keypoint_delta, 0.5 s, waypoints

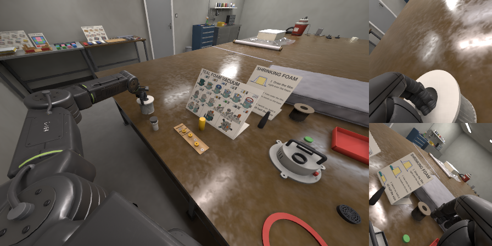R 543 214 177, 8 97 25, 29 -26 92, 81, tips 13 -10 103, 18 89 104, 3 90 105, -11 90 102, -24 88 86. L -250 426 643, 0 100 -4, 0 -4 -100, 27, tips 13 -19 104, 19 -59 105, 5 -58 105, -8 -35 48, -18 -35 43. Base. Head 29 43. Camera 567, 0 68 73, 100 0 0

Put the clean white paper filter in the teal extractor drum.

R501500499500500500500500500t500500500m500500500r500500500 L601430429490501518506499486t501484496i500507498m500507497r500500501l501501501 B500499500
